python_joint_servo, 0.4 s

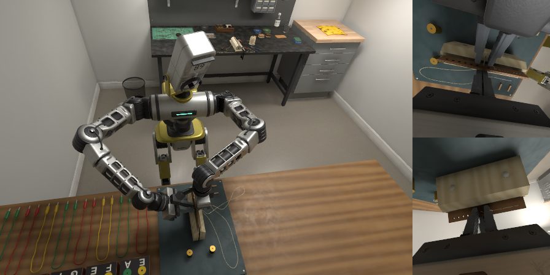R joints 110 32 -129 88 -4 39 91, 498 -27 955, 1 82 -57, -100 1 0, 14. L joints 106 9 -105 72 -72 83 -31, 498 11 960, 0 -1 -100, -100 2 0, 1. Torso joints 365. Base. Camera 915 -106 1808, -67 19 -72, 20 98 7
right.servo_j([1.925, 0.567, -2.259, 1.539, -0.071, 0.675, 1.582])
right.gripper.move(0.014)
left.servo_j([1.844, 0.164, -1.827, 1.263, -1.248, 1.451, -0.548])
left.gripper.move(0.001)
torso.move(0.365)
base.move(0.000, 0.000, 0.000)

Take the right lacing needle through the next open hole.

right.servo_j([1.927, 0.567, -2.259, 1.539, -0.071, 0.676, 1.584])
right.gripper.move(0.000)
left.servo_j([1.844, 0.165, -1.827, 1.264, -1.248, 1.451, -0.548])
left.gripper.move(0.000)
